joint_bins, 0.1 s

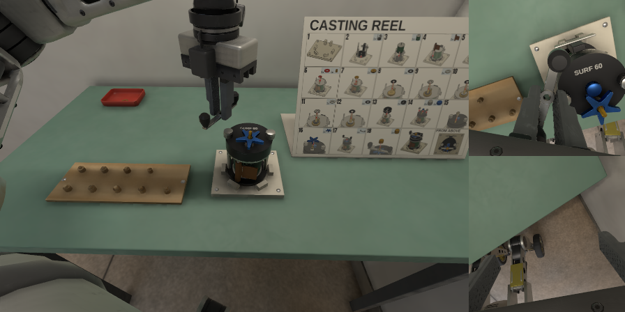R joints 130 64 -103 95 -71 112 -148, 400 -357 1075, 0 0 -100, 0 -100 0, 110. L joints 105 45 -84 108 106 -103 -127, 401 171 1003, 0 0 -100, -21 -98 0, 16. Torso joints 328. Base. Head 22 45. Camera 115 30 1203, 65 26 -71, 37 -93 0

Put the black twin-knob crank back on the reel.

128 128 128 128 128 128 128 255 131 118 128 129 132 130 126 0 128 128 128 128 128 128
